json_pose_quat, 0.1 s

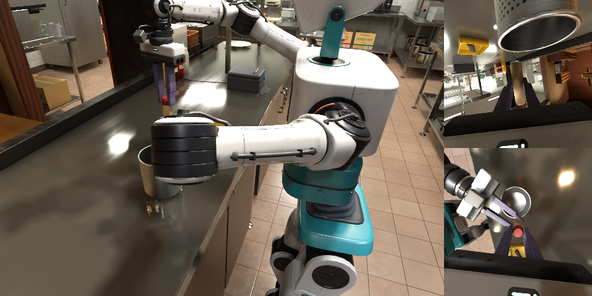R 507 -6 284, 0 0 -100, 94 -35 -1, 29. L 506 -4 216, 61 -76 -23, 78 62 1, 26. Base. Camera 147 754 620, 20 -83 -52, -97 -24 2
{"right": {"position": [0.507, -0.006, 0.284], "rotation": [0.002, -0.822, -0.569, 0.001], "gripper": 0.029}, "left": {"position": [0.506, -0.004, 0.216], "rotation": [0.561, 0.343, 0.705, -0.266], "gripper": 0.026}, "base": [0.000, 0.000, 0.000]}

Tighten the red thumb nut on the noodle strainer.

{"right": {"position": [0.509, -0.006, 0.283], "rotation": [0.001, -0.867, -0.499, -0.004], "gripper": 0.000}, "left": {"position": [0.506, -0.003, 0.208], "rotation": [0.554, 0.345, 0.710, -0.264], "gripper": 0.000}}
